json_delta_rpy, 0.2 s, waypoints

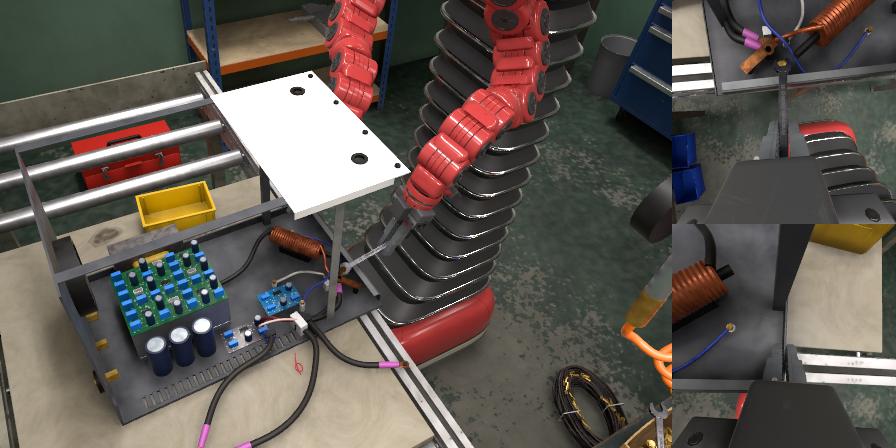R 466 54 41, 43 -7 -90, -2 -100 7, 4. L 360 277 78, 30 -12 -94, -2 -99 12, 10. Camera 856 864 916, -37 -59 -72, -87 48 6

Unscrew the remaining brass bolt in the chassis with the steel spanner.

{"right": {"position": {"x": 0.7, "y": 1.9, "z": 0.0}, "rotation": {"roll": 1.2, "pitch": 0.1, "yaw": 0.3}, "grip": 0.00}, "left": {"position": {"x": 0.5, "y": 1.8, "z": 0.0}, "rotation": {"roll": -0.1, "pitch": 0.1, "yaw": -1.2}, "grip": 0.00}}
